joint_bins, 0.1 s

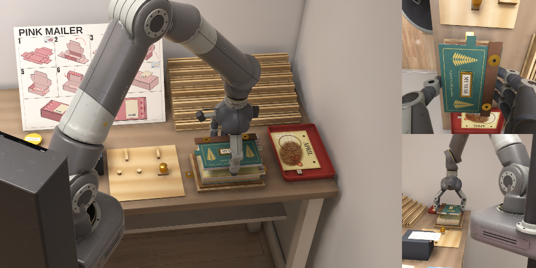R joints 15 31 -11 108 -4 49 -77, 542 -204 86, 1 1 -100, 84 55 2, 110, tips 0 -68 176, 30 65 178, 0 65 178, -30 65 178. Torso joints 688. Base. Camera -728 -589 1363, 69 26 -68, 40 -91 6

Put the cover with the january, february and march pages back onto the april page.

128 129 128 128 129 127 128 159 128 128 128 128 128 128 128 128 128 128 128 128 128 128 128 128
